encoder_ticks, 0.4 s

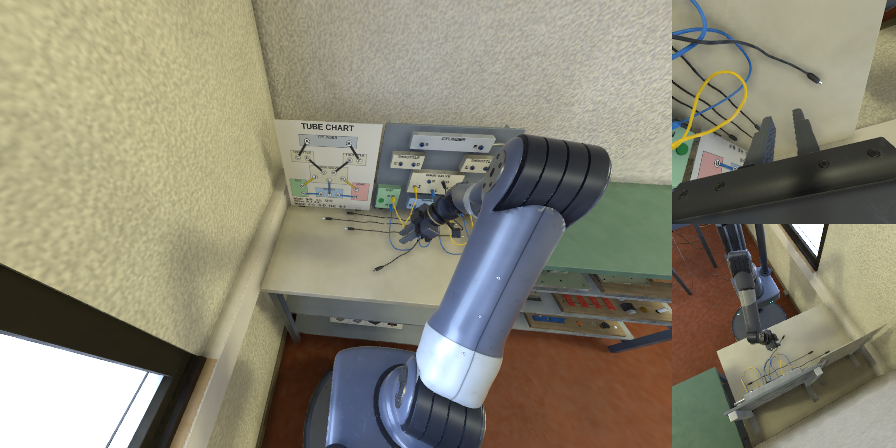R joints 16 40 88 33 63 -121, 510 -15 889, 3 50 -87, -100 7 0, 24. Torso joints 463. Camera 19 162 1486, 66 7 -75, 11 -99 0
2229,2508,3046,2426,2765,677,24,463

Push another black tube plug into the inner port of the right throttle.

2138,2568,3074,2359,2783,453,24,463
